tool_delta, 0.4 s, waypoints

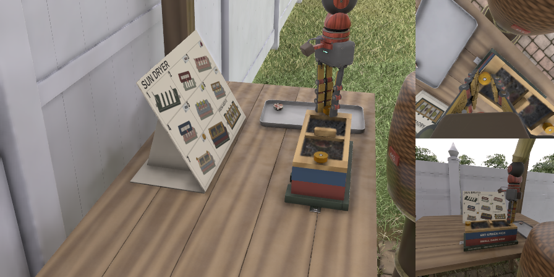R 299 546 1198, 0 100 0, 45 0 -89, 27. Camera 672, -1 47 88, 100 2 0

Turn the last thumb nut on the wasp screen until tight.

R501500499500500502511
